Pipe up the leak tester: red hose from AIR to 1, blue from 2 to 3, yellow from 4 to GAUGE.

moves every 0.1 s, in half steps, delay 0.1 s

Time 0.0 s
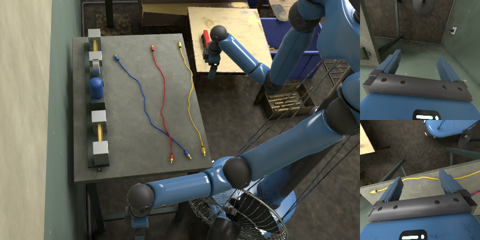C556 R572831543500600500509500400094e636798503 L497806346500600500509500400094e572757372

hold
B501498500
B504491501
B509482502
B514473503
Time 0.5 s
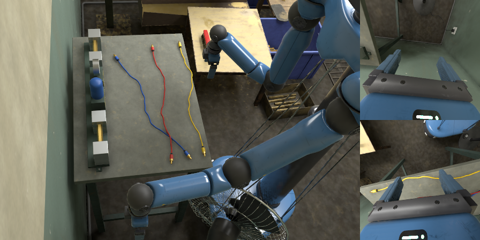C556 R570830545500600501509501400094e634798506 L496806347500600501509501400094e570757375

B518465504
L494500510 B521458504
B524452505
B526448506
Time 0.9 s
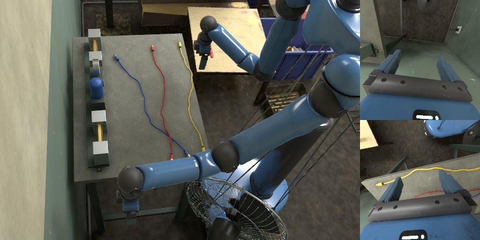C556 R557831562500600500510500401094e623798523 L486806364500600500510500401094e560757391

B528444507
B529442506
B530440506
B530440507
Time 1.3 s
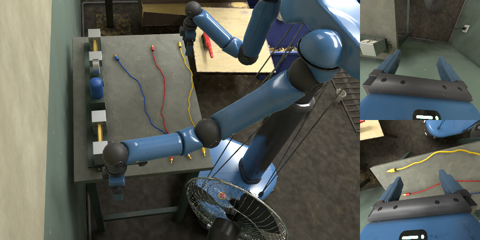C556 R540831584500600500512500401094e606798547 L473806384500600500512500401094e546757413

B530441507
B528444506
B526448505
B524453505
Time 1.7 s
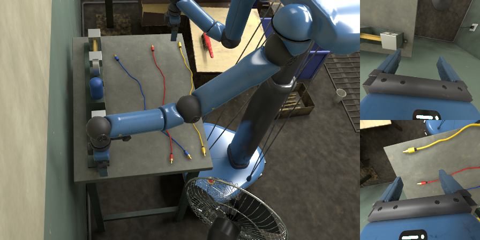C556 R523832606500600500514500401094e589798569 L459806405500600500514500401094e532757435

B521459505
B517466504
B513474503
B509482502
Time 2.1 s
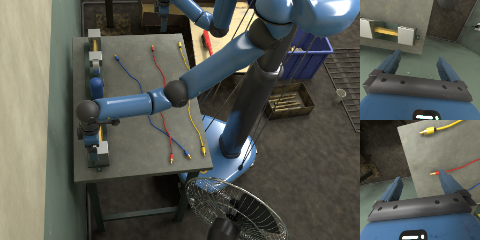C556 R511832620500600500515500401094e579798584 L450806418500600500515500401094e523757449

B504491501
hold
hold
hold
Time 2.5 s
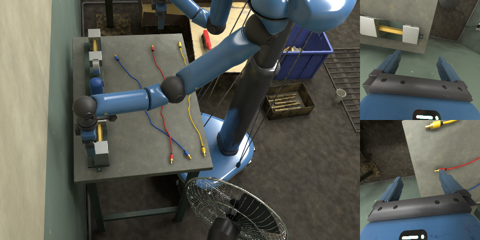C556 R510831621500600500516500401094e577798586 L449806419500600500516500401094e522757450

hold
hold
hold
hold
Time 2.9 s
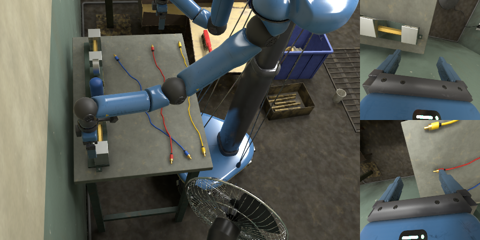C556 R510831621500600500516500401094e577798585 L449806419500600500516500401094e522757450

R502498499
hold
hold
R499502494501508502460 L516504505498492501460
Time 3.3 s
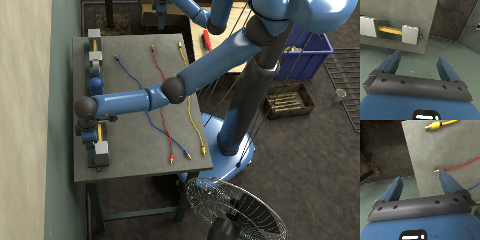C556 R510831621500600500516500401094e577798586 L449806419500600500516500401094e522757450

R495504489503518505460 L531508511496484505460
R495506485505524506460 L547514517494478505460
R494508480506530508460 L561516518494472505500
R497508477506534508460 L565520518492470506460
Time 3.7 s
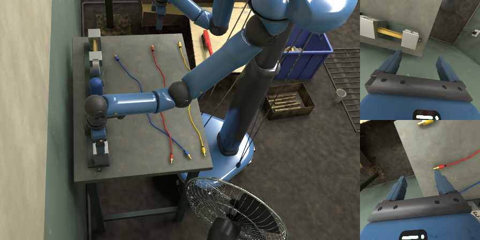C556 R509833617496600504498504400058e581797584 L459809422497600496532497405075e532771455

R495506478505534509474 L564522519492470506460
R494508479505534511500 L564524519492470506471
R492510479507534510500 L561524518492470506500
R494510479506534508500 L561526518494470505500
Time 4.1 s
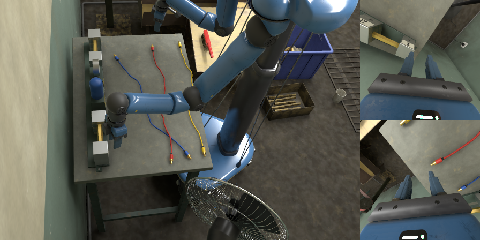C556 R508834613491599510474507404037e585797583 L471813426493599489550494414032e543781460

R494510479505534509500 L562528520494468505500
R495510478505534509500 L561528518492468506500
R496510479506534508500 L561528518492470506500
R494510480506534508500 L561530518492470506500
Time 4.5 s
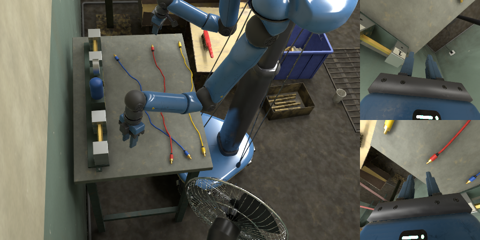C556 R506837608489598518447509416032e590796584 L486820431491598480572492431032e561792469

R494510480505534511500 L561532518492470506500
R496512479505534511500 L560532516492470506500
R496512479506534508500 L560532516494470505500
R496512479506534508500 L560534516494470505500
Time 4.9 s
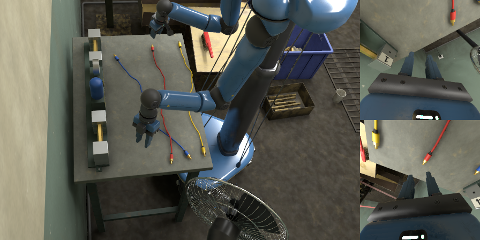C556 R505839603488596526426509433032e592796587 L500827434492596473586493450032e576796475

R494510480506534508500 L560536516492470506500
R496512479505534509500 L558536517492470506500
R496512479505534509500 L558536517492470506500
R496512479506534508500 L558536517492468506500
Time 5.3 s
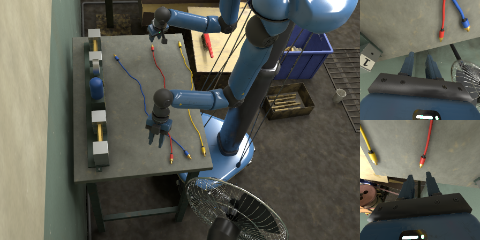C556 R504842599489594534411506455032e590796589 L513835438495594466596495472032e591798480

R496510479506534508500 L558538517492470506500
R497510481505532509500 L553536516492472506500
R498510483505528509500 L548532514494474505500
R498508487504522507500 L537526510496480505500
